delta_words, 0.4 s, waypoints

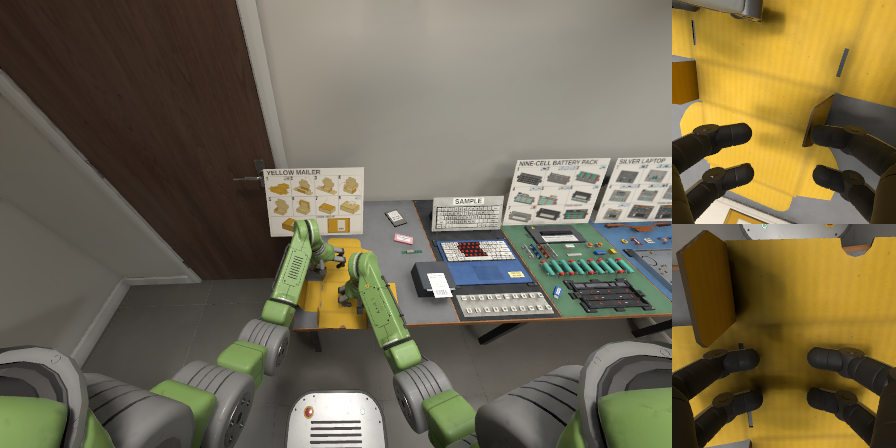R 75 811 335, -1 100 1, -100 -1 3, 35, tips 18 -25 131, 18 26 131, -18 26 131, -18 -26 131. L -22 757 456, 27 95 13, -95 28 -11, 44, tips 18 27 131, 18 -32 131, -18 -32 131, -18 32 131. Base. Camera 811, 0 75 66, 100 0 0

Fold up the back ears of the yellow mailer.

R down 6 near 1 tipaway 0 open 3t500498502i500501500m500500500r500497503 L right 26 down 34 tipaway 1 ccw 3 tipright 3 open 4t500503501i500500500m500499500r500500500 B500500500
